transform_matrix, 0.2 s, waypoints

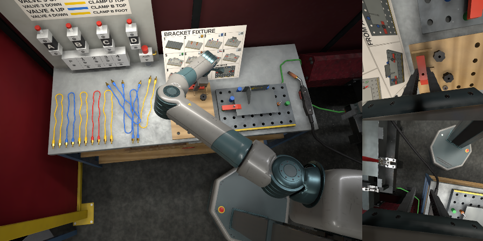R 486 -181 161, 0 0 -100, -34 94 0, 46. L 522 571 33, -5 14 -99, -95 -32 0, 26. Base. Camera -40 532 1199, 29 6 -96, 24 -97 2
right matrix: -0.940 -0.342 0.002 0.486 -0.342 0.940 -0.004 -0.181 0.000 -0.004 -1.000 0.161; gripper: 0.046
left matrix: 0.315 -0.948 -0.046 0.522 -0.938 -0.319 0.135 0.571 -0.143 0.000 -0.990 0.033; gripper: 0.026
base: 0.000 0.000 0.000

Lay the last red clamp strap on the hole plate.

right matrix: -0.942 -0.335 0.001 0.486 -0.335 0.942 0.004 -0.182 -0.002 0.003 -1.000 0.161
left matrix: 0.308 -0.950 -0.044 0.523 -0.940 -0.311 0.138 0.534 -0.145 -0.001 -0.989 0.114; gripper: 0.000
base: 0.000 -0.001 -0.001
